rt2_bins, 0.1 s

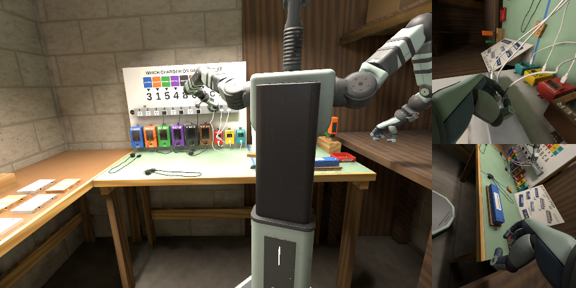R 332 -380 173, 0 0 -100, 42 91 0, 14, tips 14 21 90, 14 58 91, 5 37 62, -9 33 55. L 559 529 280, 58 20 -79, -33 94 0, 0, tips 16 -31 89, 16 -45 91, 6 -37 60, -8 -34 54. Base. Camera -820 -64 447, 89 38 -25, 38 -92 -5

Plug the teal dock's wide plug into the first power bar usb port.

0 128 128 128 128 128 128 210 128 128 128 128 128 128 128 128 128 128 128 128 128 128 128 128 128 128 253 128 128 128 128 129 128 128 128 127 128 128 128 128 128 128
